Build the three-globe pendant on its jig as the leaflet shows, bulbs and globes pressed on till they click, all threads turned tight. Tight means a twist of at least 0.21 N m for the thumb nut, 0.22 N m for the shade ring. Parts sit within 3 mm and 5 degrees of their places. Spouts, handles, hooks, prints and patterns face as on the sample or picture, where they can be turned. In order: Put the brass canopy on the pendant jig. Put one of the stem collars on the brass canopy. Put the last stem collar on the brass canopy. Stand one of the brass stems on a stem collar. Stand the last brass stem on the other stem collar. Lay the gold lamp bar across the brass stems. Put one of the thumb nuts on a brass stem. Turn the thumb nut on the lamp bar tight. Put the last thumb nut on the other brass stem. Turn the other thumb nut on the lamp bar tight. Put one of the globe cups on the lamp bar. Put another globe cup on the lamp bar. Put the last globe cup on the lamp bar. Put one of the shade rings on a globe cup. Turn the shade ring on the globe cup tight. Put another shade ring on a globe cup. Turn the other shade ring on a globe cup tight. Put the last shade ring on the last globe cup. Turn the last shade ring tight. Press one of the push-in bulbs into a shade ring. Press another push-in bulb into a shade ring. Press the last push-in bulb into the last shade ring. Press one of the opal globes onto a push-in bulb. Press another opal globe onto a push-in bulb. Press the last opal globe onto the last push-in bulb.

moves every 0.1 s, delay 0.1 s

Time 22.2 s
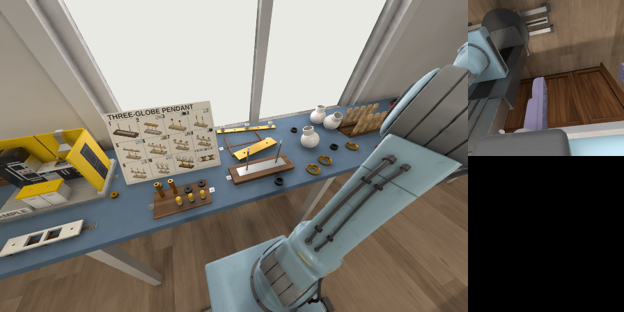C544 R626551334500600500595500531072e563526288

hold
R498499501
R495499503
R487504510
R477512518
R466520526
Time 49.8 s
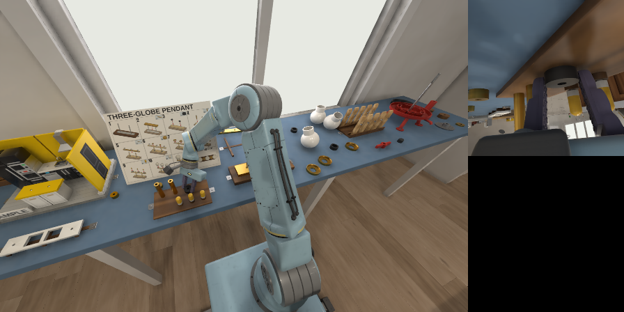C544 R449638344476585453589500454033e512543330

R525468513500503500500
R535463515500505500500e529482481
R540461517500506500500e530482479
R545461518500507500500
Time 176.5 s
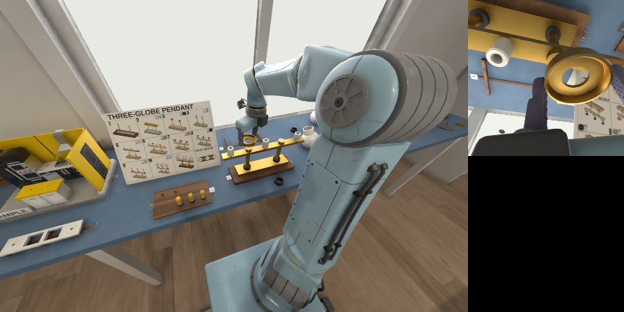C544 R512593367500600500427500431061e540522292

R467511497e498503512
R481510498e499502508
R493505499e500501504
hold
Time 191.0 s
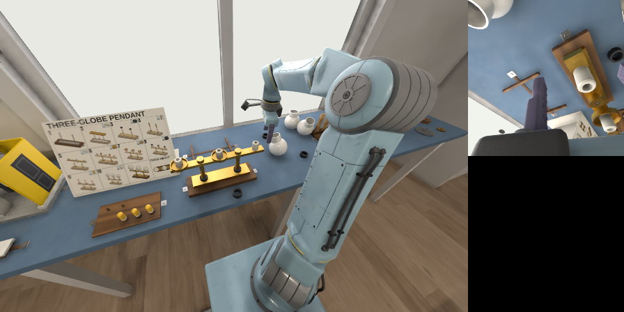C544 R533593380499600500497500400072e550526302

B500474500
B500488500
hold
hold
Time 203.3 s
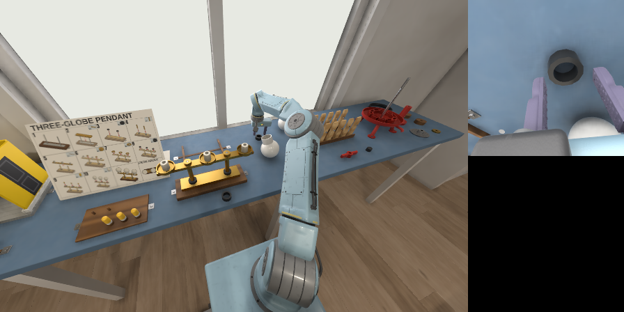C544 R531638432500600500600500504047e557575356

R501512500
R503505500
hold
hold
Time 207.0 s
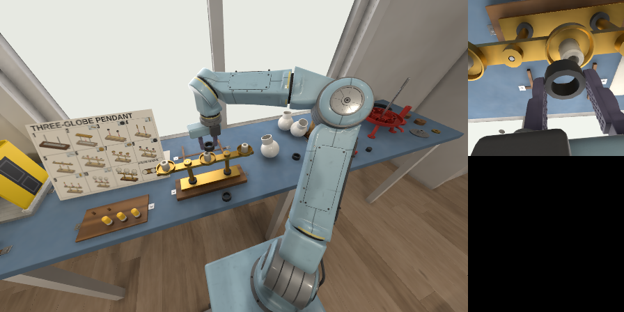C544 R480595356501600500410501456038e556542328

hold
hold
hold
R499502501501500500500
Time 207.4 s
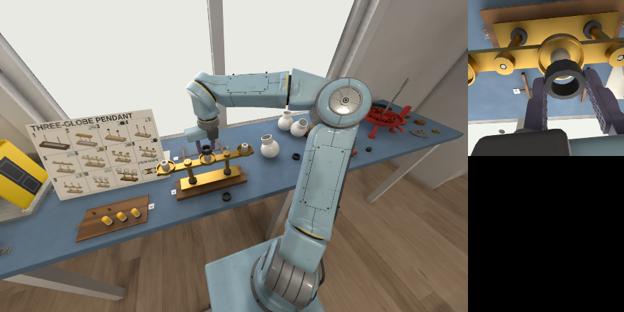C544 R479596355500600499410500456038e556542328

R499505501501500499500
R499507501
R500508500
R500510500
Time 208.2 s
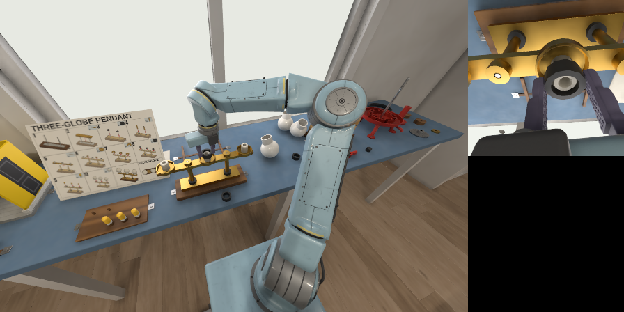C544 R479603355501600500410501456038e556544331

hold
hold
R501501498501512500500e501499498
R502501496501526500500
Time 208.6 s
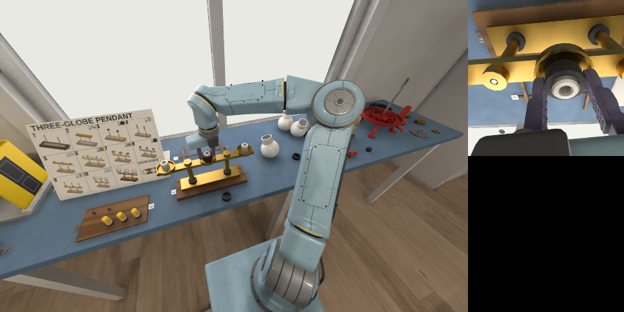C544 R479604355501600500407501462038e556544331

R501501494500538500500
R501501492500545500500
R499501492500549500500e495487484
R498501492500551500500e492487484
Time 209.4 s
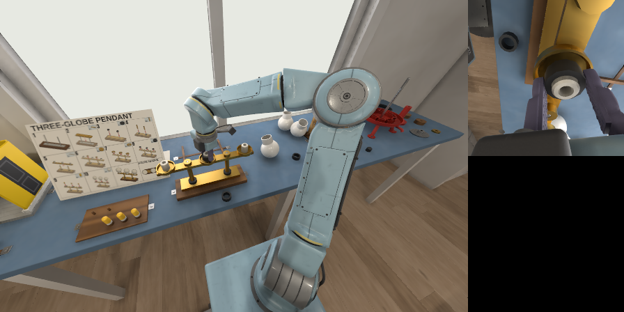C544 R477604349501600499449501586038e549533318

R492501497500555500500e480488482
R491501499500556500500e480489483
R491501501500555500500e480491485
R492501503500555500500e481493488
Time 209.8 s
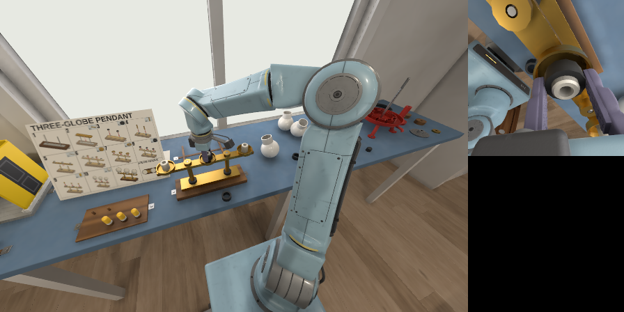C544 R474603349500600499528501596038e541528310

R493501504500554500500e483495491
R494501505500554500500e484496493
R495501507500554500500e486498495
R497501507500555500500e487498496
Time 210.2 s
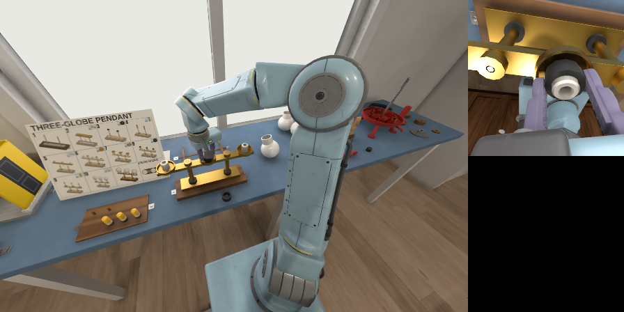C544 R471603351500600499589500546038e534527307

R498501508500554500500e489498496
R500501508500554500500e490499496
R502501508500555500500e492499496
R504501508500556500500
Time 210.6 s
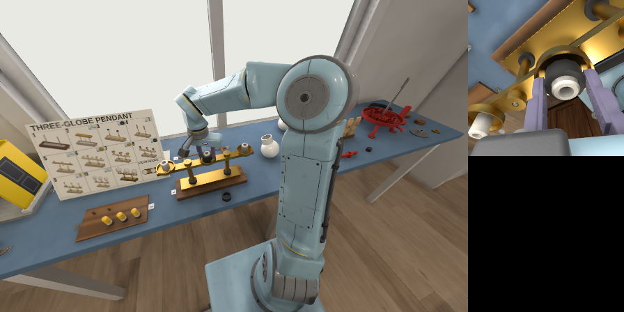C544 R471603355499600500594500467038e530526305

R506501507500556500500
R507501506500556500500
R508501504500556500500
R509501502500555500500
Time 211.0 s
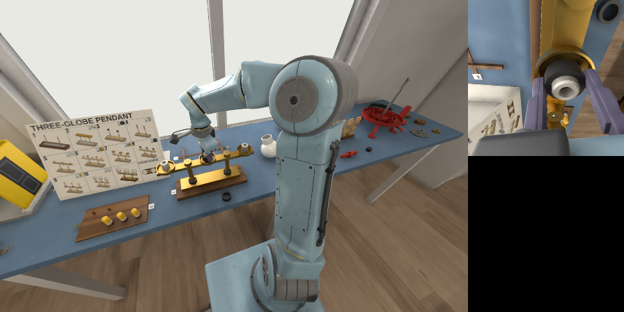C544 R473603358499600500539501408038e527525302

R509501500500554500500e499498493
R509501499500553500500
R509501497500554500500
R508501495500553500500
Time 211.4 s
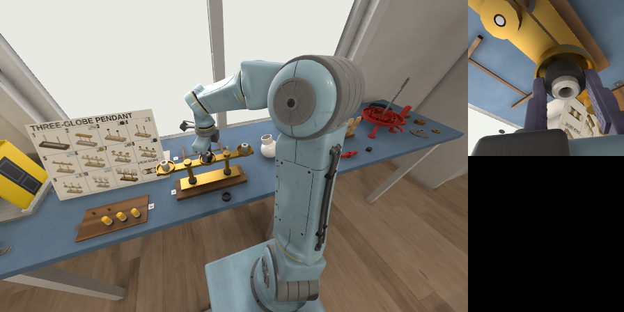C544 R477603358500600501459501409038e526524299

R507501494500549500500
R505501495500539500500
R503501496500526500500
R501501498500512500500
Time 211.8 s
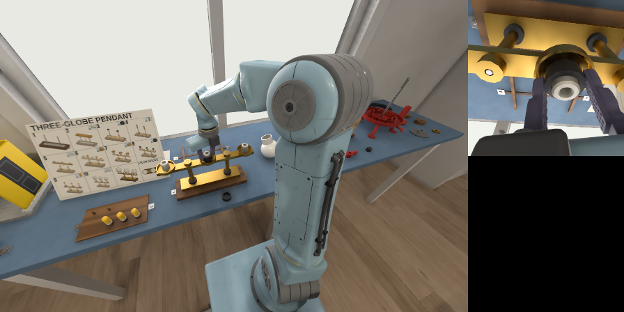C544 R479603356500600501415500447038e525523295

hold
hold
hold
R500501499500499500510
hold
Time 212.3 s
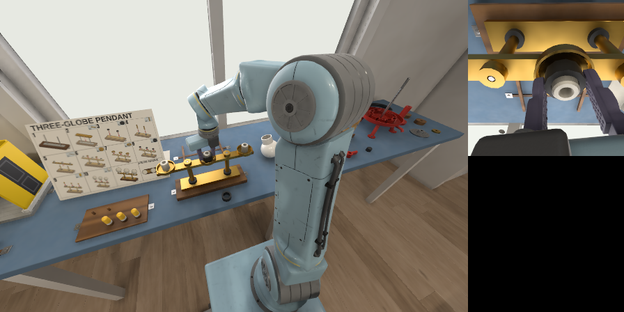C544 R479603356500600501414500449039e525523295

hold
R500500500
R500500501500494500500
R500499504500483500500
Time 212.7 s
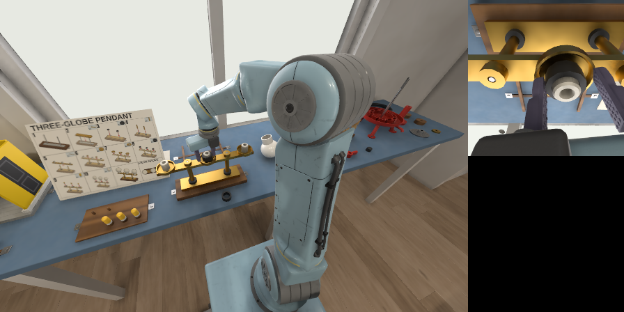C544 R479604356500600501416500446048e525523295

R499498506500471500500
R495498507499459500500e504503512
R492499506499451500500e504504515
R491500505500447500500e503504513
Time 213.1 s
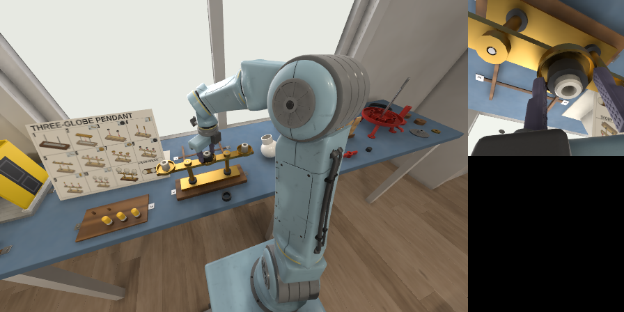C544 R478603358500600500458500409048e526524299

R489500502500445500500
R488500500500445500500
R489500497500444500500
R490500494500443500500
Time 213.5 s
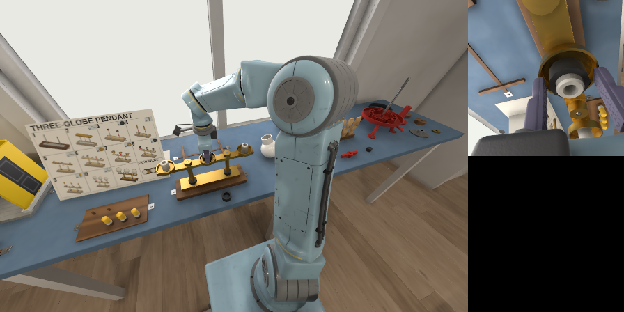C544 R473603358500600500539500408048e527526303

R491500493500443500500e505503508
R493500492500443500500e507502508
R495500491500444500500e507501505
R497500489500445500500e507501502
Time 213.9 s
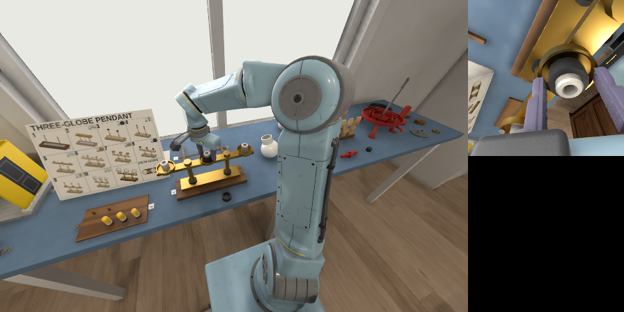C544 R469603355500600500595500469048e530526306

R499500489500446500500e508501501
R502500489500446500500e510500501
R503500490500446500500e511500501
R506500491500445500500e513501502
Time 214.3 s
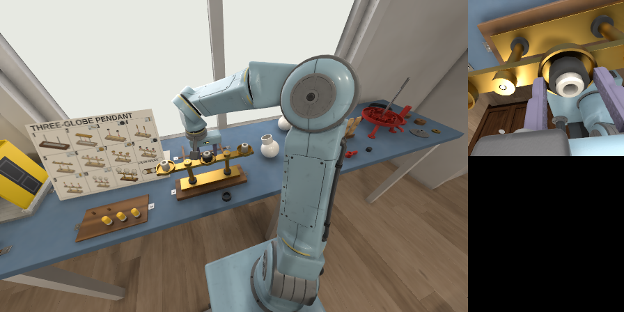C544 R470603350500600499587500549048e534527307

R507500492500446500500e515502503
R509500493500446500500e517503505
R510500495501446500500e519504508
R511500498500446500500e521507512
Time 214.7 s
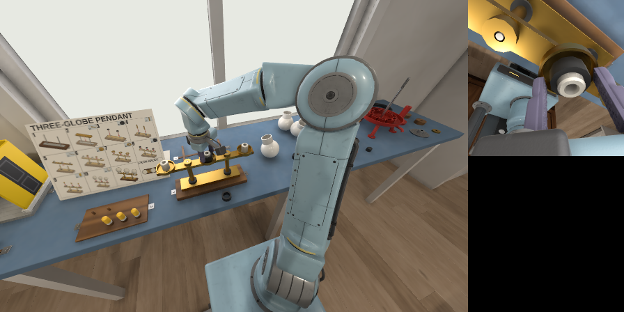C544 R474603347500600500524500597048e541528309

R511500500500446500500e522510515
R509500503500453500500
R507500504500463500500
R502501504500477500500
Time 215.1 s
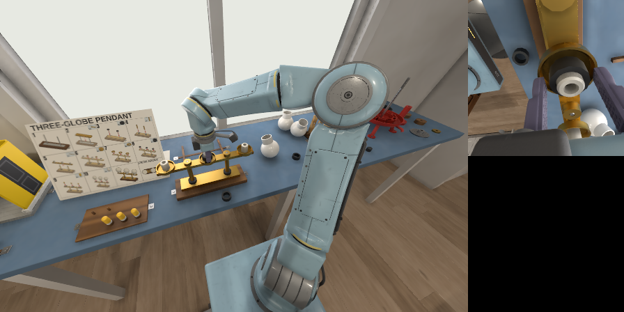C544 R477603348500600500457500590048e549532315

R500500503500490500470
hold
hold
hold
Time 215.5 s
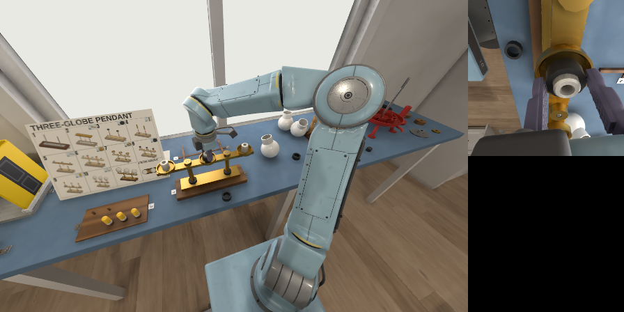C544 R477603349500600500448500586038e549533316

hold
hold
hold
R499500499500508500500
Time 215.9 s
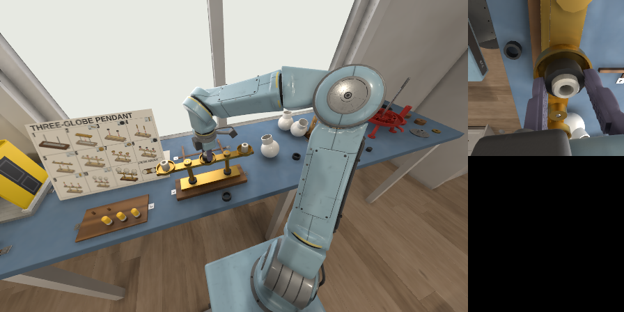C544 R477603349500600500448500586038e549533316

R498500498500520500500
R495501498500534500500
R493501498500546500500e484491487
R492501499500553500500e482491487
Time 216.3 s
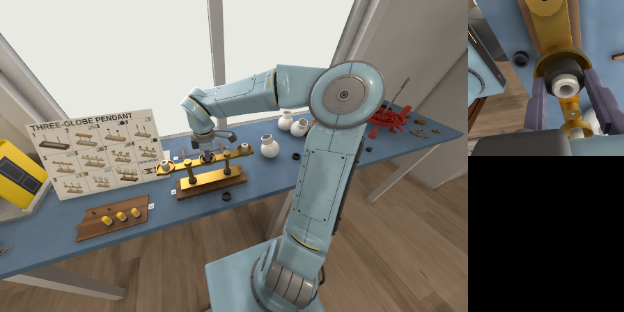C544 R475603349500600500492500600038e544530312

R492501501500555500500e481492486
R492501502500556500500e481494488
R493501504500555500500e483495491
R494501505500556500500e484496493
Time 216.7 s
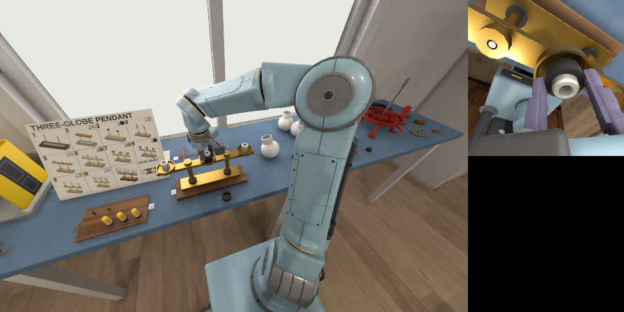C544 R472603350500600500567500574038e537527307

R495501506500555500500e486498495
R497501507500556500500e488499496
R499501508500556500500e489499497
R500501508500555500500e491499497
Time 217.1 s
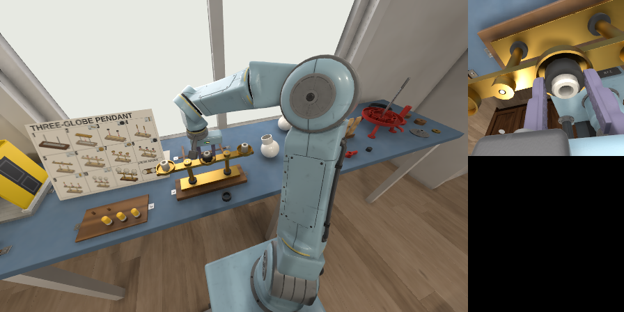C544 R470603353500600500600500501038e531526306

R502501507500555500500e492499496
R503501507500555500500e493498496
R505501506500555500500e494498495
R506501505500555500500e495498494
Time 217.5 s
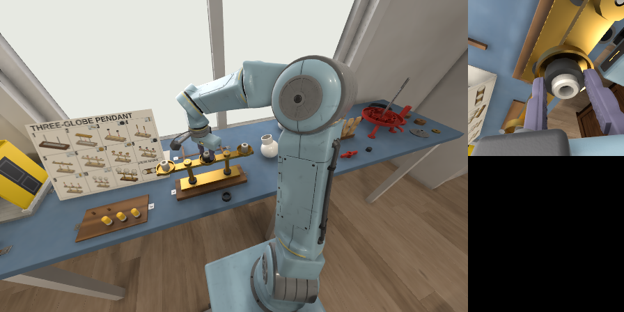C544 R472603357500600500570500429038e528526304

R507501503500556500500e496498493
R508501502500556500500
R508501500500555500500
R508501499500555500500
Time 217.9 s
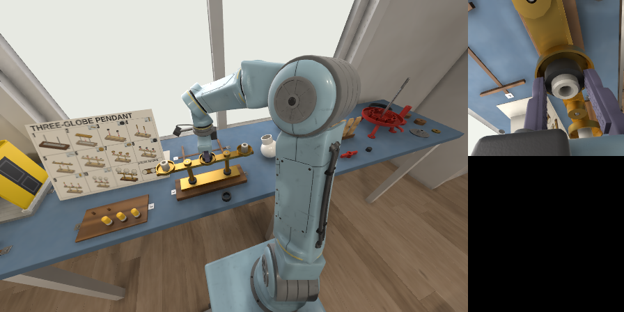C544 R475603358500600500495500400038e526525301

R508501497500553500500
R507501496500552500500
R506501495500547500500
R504501495500537500500
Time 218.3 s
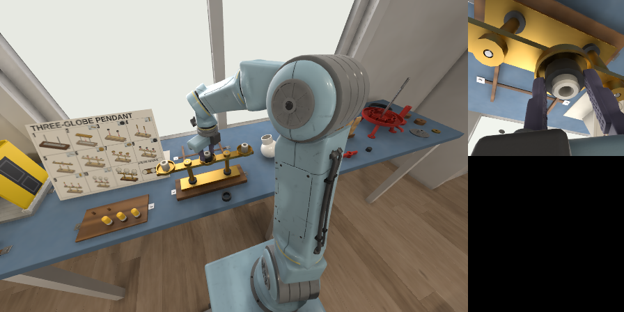C544 R478603356500600500427500431038e525523296

R502501497500525500500
R501501498500511500500
hold
hold
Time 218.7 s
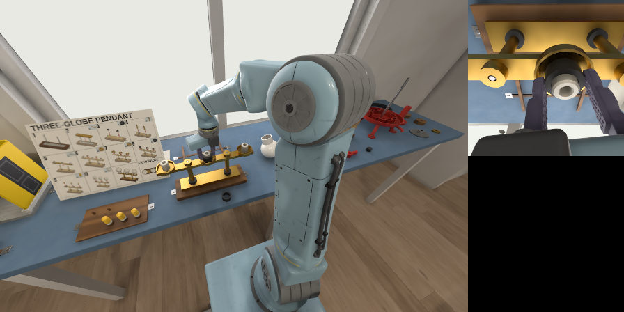C544 R479603356500600500414500450038e525523295

R500501500500500500510
hold
hold
R500500500
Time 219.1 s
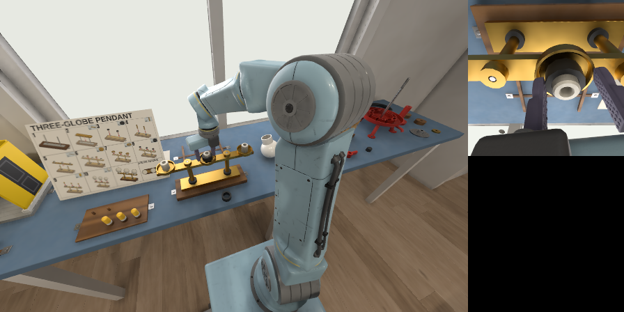C544 R479603356500600500413500450048e525523295

R500500501500497500500
R500500503500488500500
R500499506500476500500
R497499507500463500500e504503511
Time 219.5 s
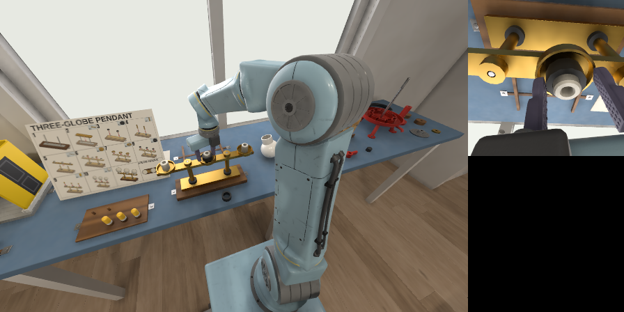C544 R479603357500600500424500434048e525523296

R493499506500453500500e504504514
R491500505500447500500
R489500503500445500500
R489500501500444500500
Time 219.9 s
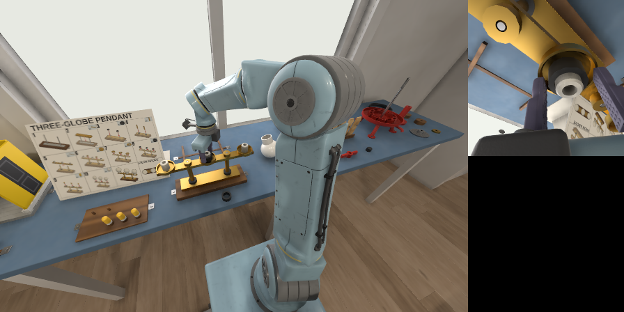C544 R476603359500600500491500400048e526525301

R489500498500445500500
R490500496500445500500e504503510
R490500495500444500500e506503510
R492500493500444500500e506502507
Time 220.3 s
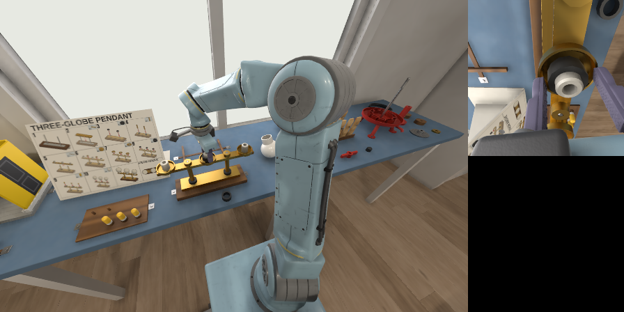C544 R471603358500600500568500427048e528526305

R494500490500445500500e505502504
R496500489500444500500e507501502
R498500489500445500500e508501502
R501500489500446500500e509500501
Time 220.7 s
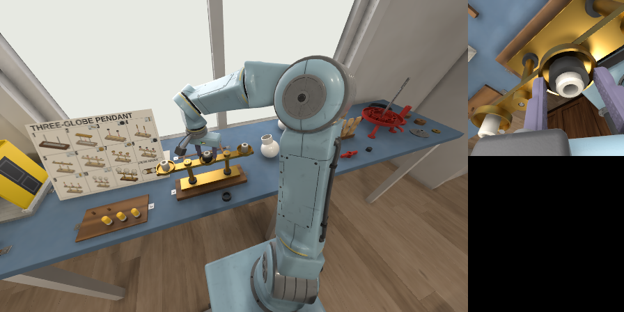C544 R469603353500600500600500501048e531527307

R503500490500447500500e510500501
R505500491500447500500e512500501
R506501492500447500500e514501502
R508500493500447500500e516502504
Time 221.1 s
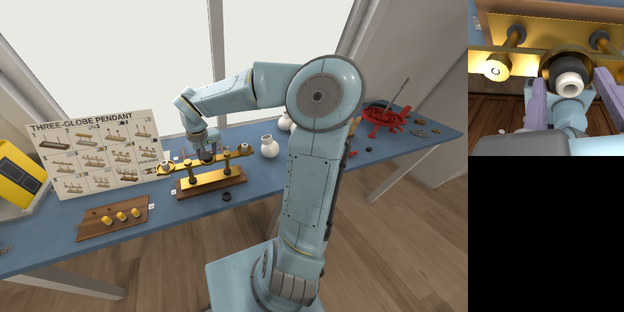C544 R471603349500600499568500573048e536527307

R509500495501448500500e518503506
R509500497500454500500e517505508
R507500500500464500500e514506509
R504500502500477500500
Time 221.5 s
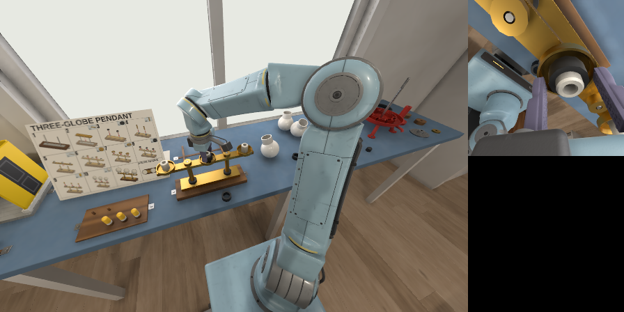C544 R474603348500600500508500600048e543529310

R502500502500490500470
hold
R500500501
hold
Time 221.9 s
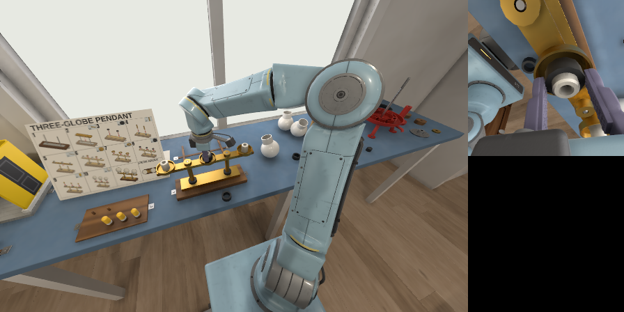C544 R475603348500600500499500600038e544529312

R500500500
hold
hold
R499500500500508500500
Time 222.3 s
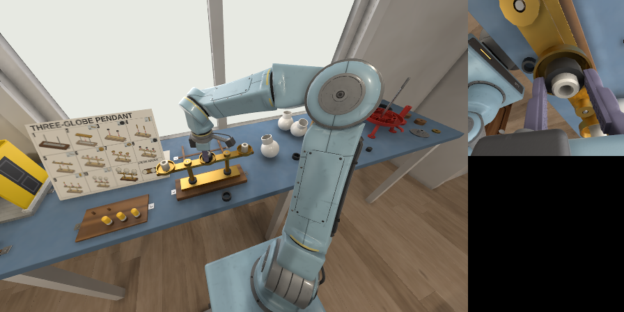C544 R475603349500600500499500600038e544529312

R497500500500519500500
R495500501500533500500
R493500502500546500500
R493501504500553500500e484495492
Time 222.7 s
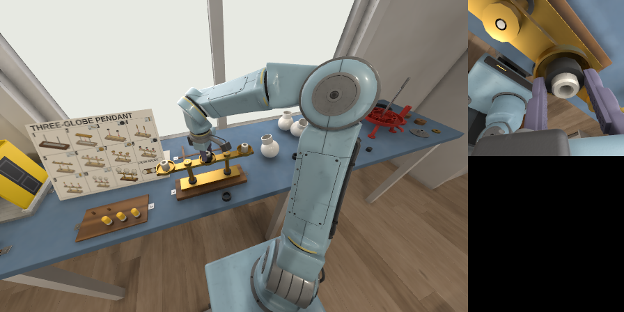C544 R473603349500600500544500590038e539527308

R493501506500554500500e486497496
R495501507500554500500e487498497
R496501508500553500500e488499497
R498501508500553500500e489500497
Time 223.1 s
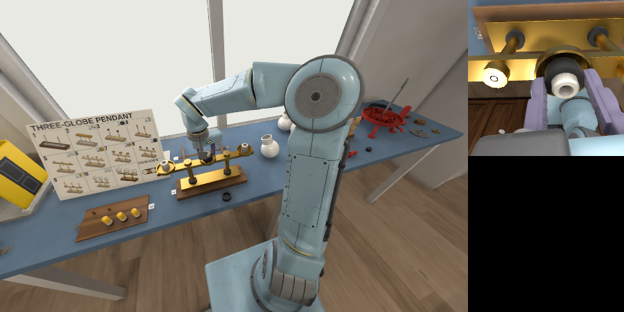C544 R470603352500600500595500530038e533526306

R500501509500554500500e491500497
R501501509500556500500e492499498
R503500508500556500500e493499497
R505501508500556500500e494498496
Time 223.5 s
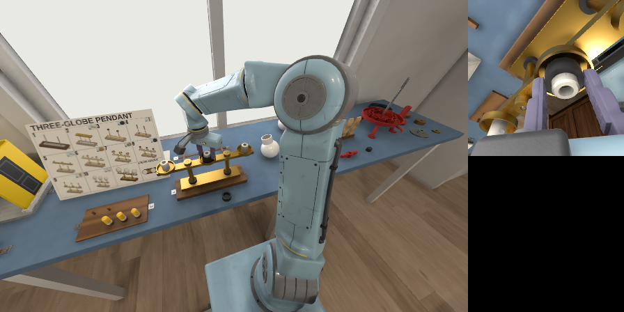C544 R471603356500600500587500450038e529526305

R506501506500555500500e495498495
R508501505500555500500
R508501503500555500500
R509501502500555500500
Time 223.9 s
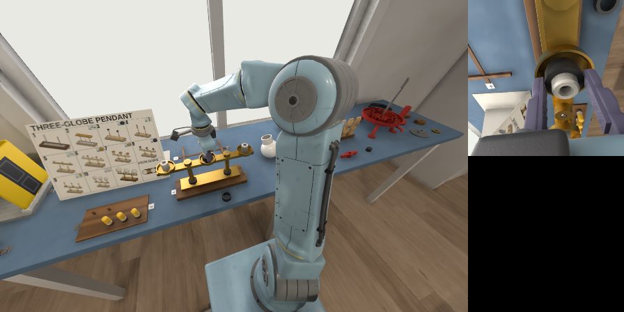C544 R474603358500600500521500402038e527525302

R509501500500555500500
R509501498500554500500
R508501496500553500500
R507501496500550500500
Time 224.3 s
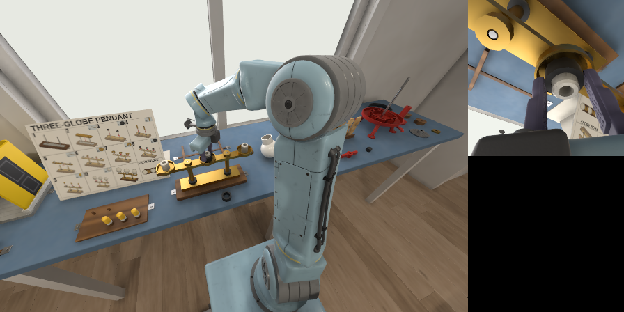C544 R478603357500600500444500417038e525524298

R505501496500540500500
R503501497500528500500e502499496
R502501498500515500500
hold
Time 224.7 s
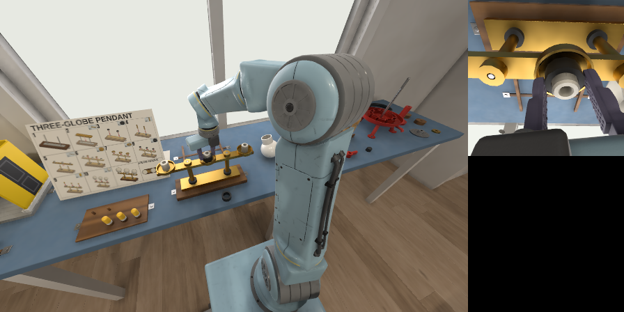C544 R479603356500600500414500450038e525523295

hold
hold
R500500501500499500510
hold
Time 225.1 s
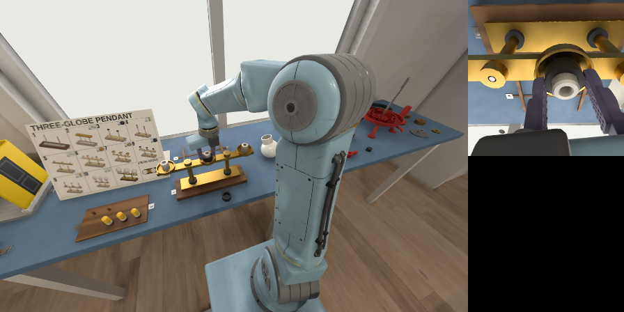C544 R479603356500600500413500450041e525523295

hold
hold
R501500501500494500500
R501500504500484500500
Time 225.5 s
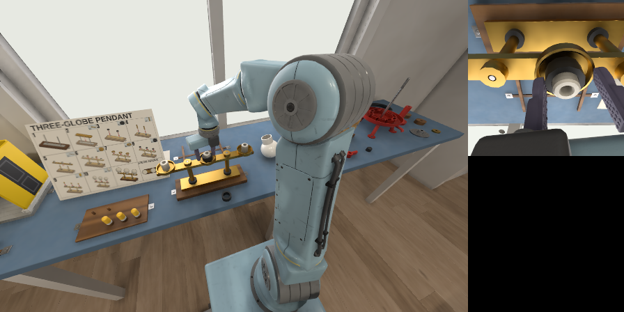C544 R479603356500600500415500447048e526523295

R499500506500471500500
R495500507500458500500
R491499506500449500500
R490499504500445500500e503504514
